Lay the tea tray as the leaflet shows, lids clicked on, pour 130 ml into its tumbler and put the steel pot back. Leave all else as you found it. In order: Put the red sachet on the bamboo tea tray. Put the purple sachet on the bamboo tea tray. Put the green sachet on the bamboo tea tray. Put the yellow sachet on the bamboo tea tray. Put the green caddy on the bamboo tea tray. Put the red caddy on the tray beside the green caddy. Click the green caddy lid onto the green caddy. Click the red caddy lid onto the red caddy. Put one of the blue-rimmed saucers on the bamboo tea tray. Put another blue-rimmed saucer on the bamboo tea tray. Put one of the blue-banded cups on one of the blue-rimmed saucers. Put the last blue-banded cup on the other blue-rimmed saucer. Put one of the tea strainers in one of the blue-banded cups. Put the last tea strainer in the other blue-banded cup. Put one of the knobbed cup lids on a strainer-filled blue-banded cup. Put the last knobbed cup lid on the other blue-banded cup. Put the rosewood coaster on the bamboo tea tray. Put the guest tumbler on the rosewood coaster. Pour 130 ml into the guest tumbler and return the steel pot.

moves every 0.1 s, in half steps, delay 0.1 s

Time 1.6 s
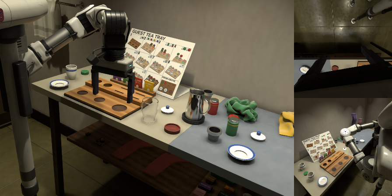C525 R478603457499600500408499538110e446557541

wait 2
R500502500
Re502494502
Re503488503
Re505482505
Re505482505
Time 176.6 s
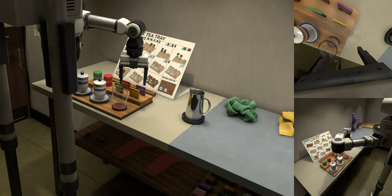C525 R495622536500600505600500504088e403558553

R630480471514466502500e668472526
R630484471516466501500e668476508
R630486471514466502500e666480492
R630488471515466504500e667484477
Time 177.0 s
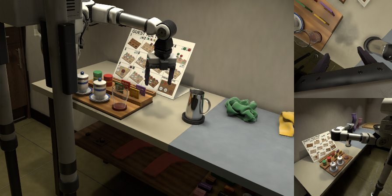C525 R521618530495599514596501527088e437553558

R630490471514466505500
R629494470514466505500
R629498470512466506500
R627500471513466508500
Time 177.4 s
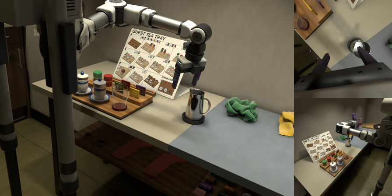C525 R547617524486597521587501549088e470550552

R613508474512470506500e621490418
R585516480509478506500e591492428
R552516489507488502500
R522510496503494500500
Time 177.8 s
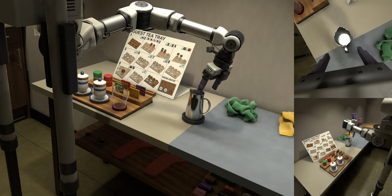C525 R567618519476594525576502565088e495549536

hold
R500502503
R500502503
R500506503500500500460
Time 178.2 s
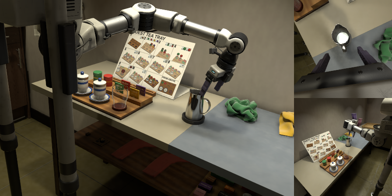C525 R569619519476594526575501566088e498550533

R502528503500496500460
R502552503500492500460
R502564503500492500461
R502560503
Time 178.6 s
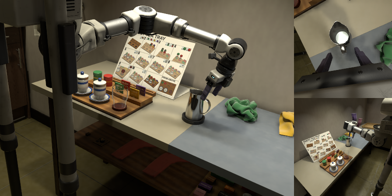C525 R569626519475594525573501569064e499553533

R501556502
R500554500
R500552500
R500548500
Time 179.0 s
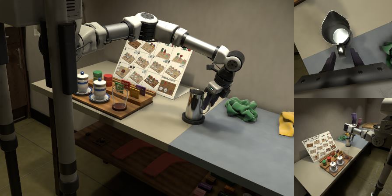C525 R569637520475594525572501569046e500559533

R500530500
hold
R500500500
hold
hold
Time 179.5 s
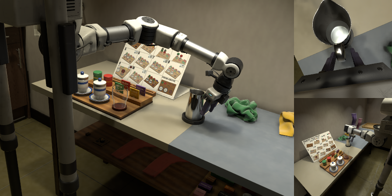C525 R569643520475594525572501569046e501563533

R500500500500500500460
R500500500500500500460
R500500500500500500460
hold
R500500500500500500461
hold
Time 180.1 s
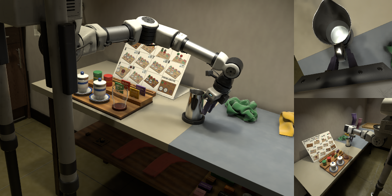C525 R569642520475594525572501569018e501563533

hold
hold
R494492499499500498500
R486478501
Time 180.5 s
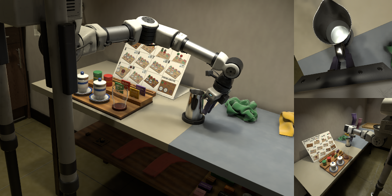C525 R569642520476594525572500569015e501563533

R466462498495500496500
R442452495491500492500
R417446492487502489500
R400448492486502488500
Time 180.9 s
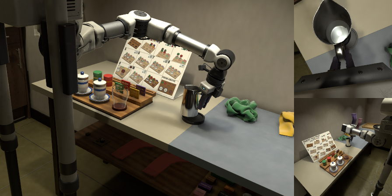C525 R561636519481596520572500569015e493558539

R393452489483502487500
R390458489482502486500
R390460489482502486500e367492548
R388462490482502486500
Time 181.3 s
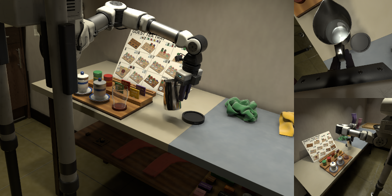C525 R540627517492599508573501568015e469553552

R387464489482502486500
R386468490484502485500
R390472489484504485500
R396480490483504487500
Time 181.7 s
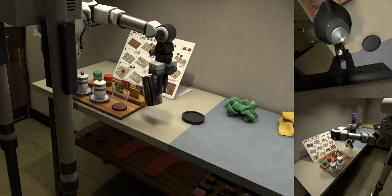C525 R518620514504600495574500567015e439553558

R414490491486502491500
R438502493490500493500
R465504496491502492500
R483498500487502489500
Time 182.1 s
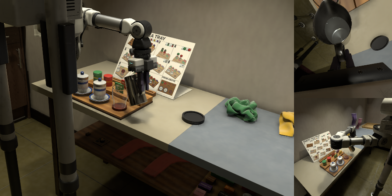C525 R502619512512598486575501566015e414557556

R494488505485500486500
R496486505485500486500
R495488506485500486500
R495488506482500486500
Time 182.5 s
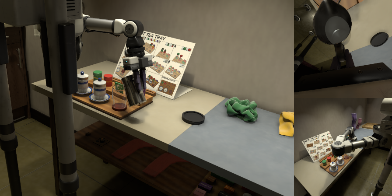C525 R501617513521595475575500566015e403564553

R495490506485500486500
R496492505488500491500
R497494502494500495500
hold
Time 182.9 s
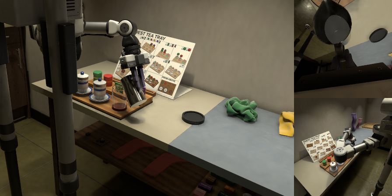C525 R500616514529590466575501566015e395571549

hold
R500498500500500500500
hold
hold
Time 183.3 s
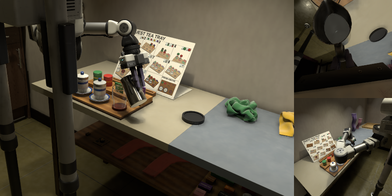C525 R500616514530589465575501566015e394572548

hold
hold
hold
hold
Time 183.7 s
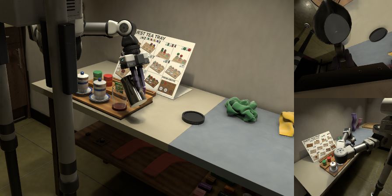C525 R500616514530589465575501566015e394572548

hold
hold
R497494502492500493500
R494488505486500488500
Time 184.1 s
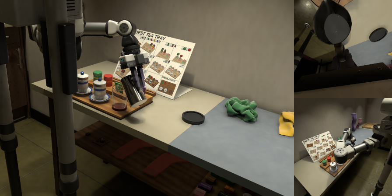C525 R500616514530589465575501566015e394572548

R492486509483498483500
R493486510484498485500e469550471
R493488508486500488500e478542477
R495488504488502491500e485532483
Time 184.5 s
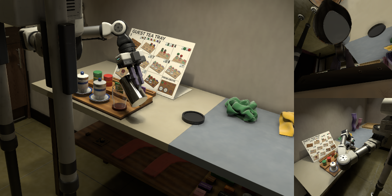C525 R499613516540580455575500566015e387581543

R495490504491500492500e487518485
R496490505491500492500
R496490505492500493500
R497490502494500495500
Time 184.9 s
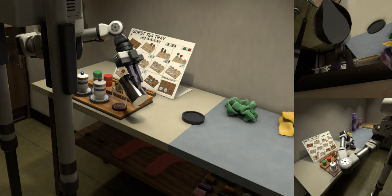C525 R498612517544574450575500566015e384586540

R498494501495500496500
R498496501496500498500
R498496501
R498496501499500498500
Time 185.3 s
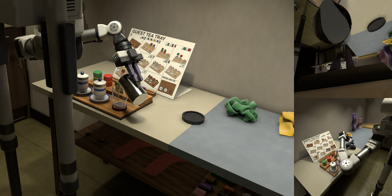C525 R498611517546571447575501566015e383589538

R498496501498500497500
R498496501
R498496501499500498500
R498496501497500500500
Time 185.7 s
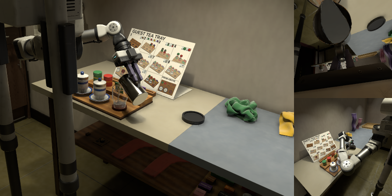C525 R498610517547570446575500566015e383590537

R498496501496500498500
R498496501
R498496501498500497500
R498496501
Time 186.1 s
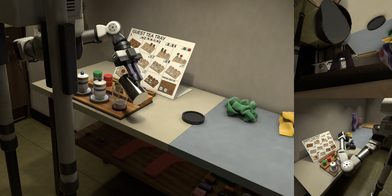C525 R498610517548569445575501566015e382590537

R498496501499500498500
R498496501499500498500
R498496501
R498496501498500497500
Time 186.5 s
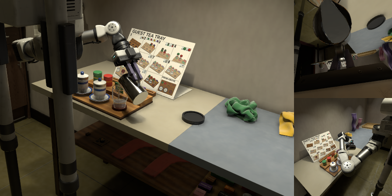C525 R497610518549567444575500566015e382591536

R498496501
R498496501496500498500
R498496501
R498496501
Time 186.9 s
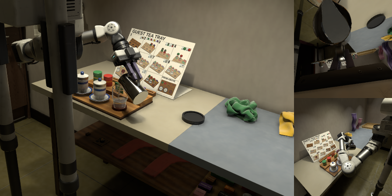C525 R497609518550565443575501566015e382592535

R498496501499500498500
R498496501498500497500
R497496502498500497500
R498496504498500497500
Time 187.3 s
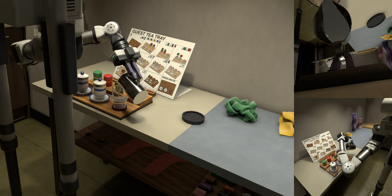C525 R497609518551564442575500566015e381593535

hold
R498496501497500500500
R498496501497500500500
R498494501498500497500
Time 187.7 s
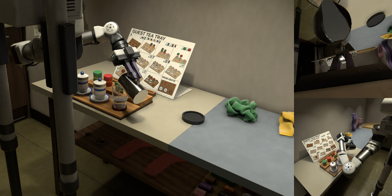C525 R497608518551562441575501566015e381594534

R498496501498500497500
R498496501
R498498501499500498500
R500496500499500498500
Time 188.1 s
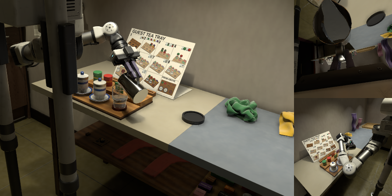C525 R496608519552561440575501566015e381595533

hold
R500498500
hold
hold
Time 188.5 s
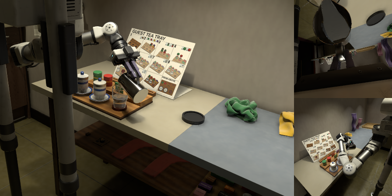C525 R496608519552560440575500566015e381595533

hold
hold
hold
hold
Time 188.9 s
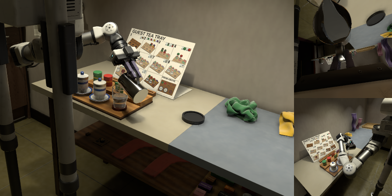C525 R496608519552560440575500566015e381595533

hold
hold
hold
hold
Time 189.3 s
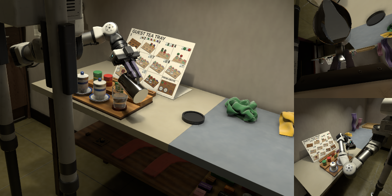C525 R496608519552560440575500566015e381595533

hold
hold
hold
hold
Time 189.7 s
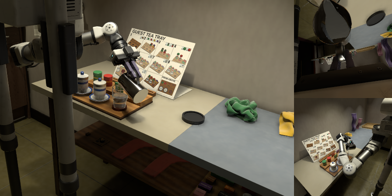C525 R496608519552560440575500566015e381595533

hold
R500500500501500502500
R504508495512500509500
R509518488520500517500
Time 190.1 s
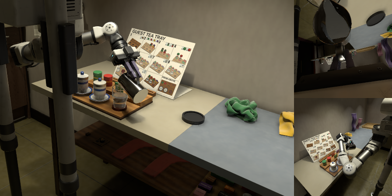C525 R496608519552561440575501566015e381595533

R511526485527500523500
R511526487528500524500e531440542
R510524490528500524500e536438543
R509520488528500524500e546438543
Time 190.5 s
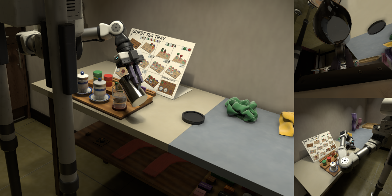C525 R499613516541578453575500566015e385585540

R511516487528500524500
R509514488528500524500
R508512491528500524500
R506512491527500523500
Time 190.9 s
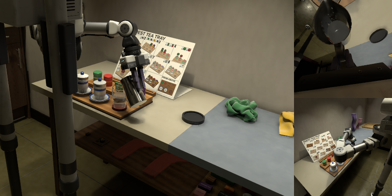C525 R500617514526592470575500566015e395571549

R505508494521500519500
R505504496516500515500
R517490500
R536482501505500504500
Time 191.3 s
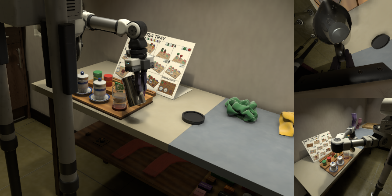C525 R502619512514597483575501566015e408560554

R570488503
R601502505
R622516507e629510517
R628524508504498502500e638512508
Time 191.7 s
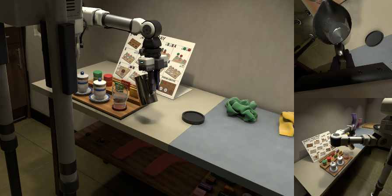C525 R517618513513598483575501566015e423558558

R627532511517498513500
R624536513529496526500
R622538514536496533500
R621540516538496532500
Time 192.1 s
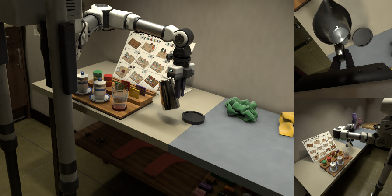C525 R542625516501600496574502567015e455557557

R616542516537496530500
R608544515533496528500
R583542511527496523500
R555538507519498516500
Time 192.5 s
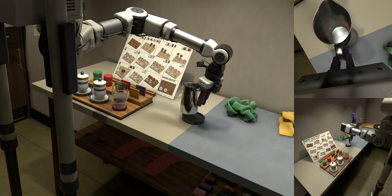C525 R564634519480596519572501569015e490556541

R525522507
R507508502504500502500
R500500503503500500500
hold
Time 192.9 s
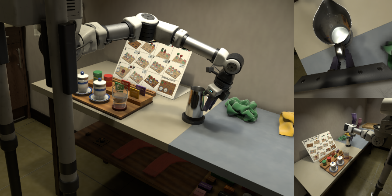C525 R569639519476594524572500570015e500559533

R498498501
R498502501
R498508501
R500516500
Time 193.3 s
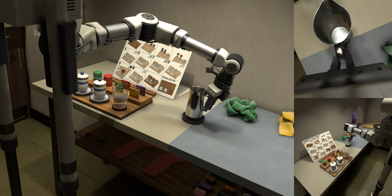C525 R569639520476594525572500570015e500560533

R500522500
R500518500
hold
hold
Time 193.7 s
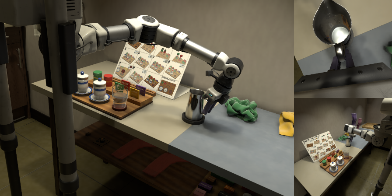C525 R569643520475594525572500570015e501562532

R500506500500500500540
R500506500500500500540
R500506500499500498540
R498506501499500498540
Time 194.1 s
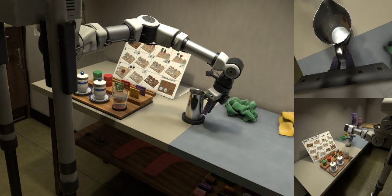C525 R569643520475593525572500570015e501562532

R500506500500500500540
R500502500500500500540
R499498498500500500533
hold
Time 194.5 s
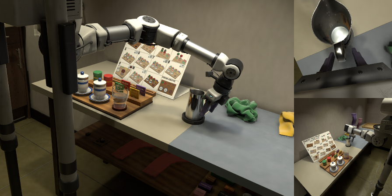C525 R569643520475594525572500570055e501562532

hold
hold
R502496499
R502468499
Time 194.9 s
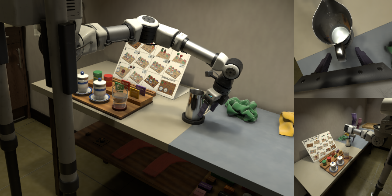C525 R569643520475594525572500570075e501562532

R503438498
R506414498
R506408495
R506406495
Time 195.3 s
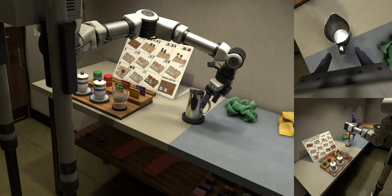C525 R570630519476594525572500570075e500556532

R505408494
R504418495
R502436496
R502464499
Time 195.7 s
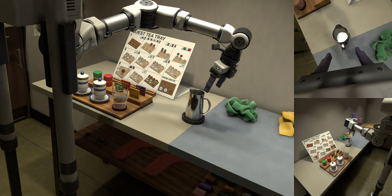C525 R571613518476594525572500570075e500547531

hold
hold
hold
hold
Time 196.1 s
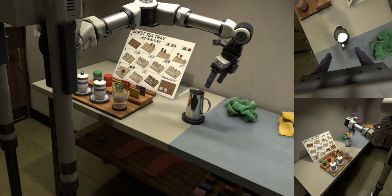C525 R571610518475594525572500570075e500545530

R500500500
hold
hold
hold
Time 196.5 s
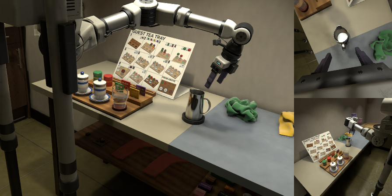C525 R571610518475594525572500570075e500545530

hold
hold
hold
hold
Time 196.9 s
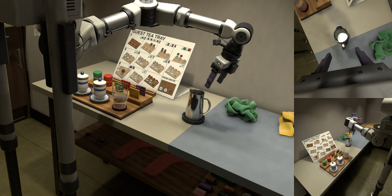C525 R571610518475594525572500570075e500545530

hold
hold
hold
hold
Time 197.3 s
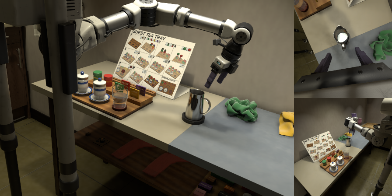C525 R571610518475594525572500570075e500545530

done
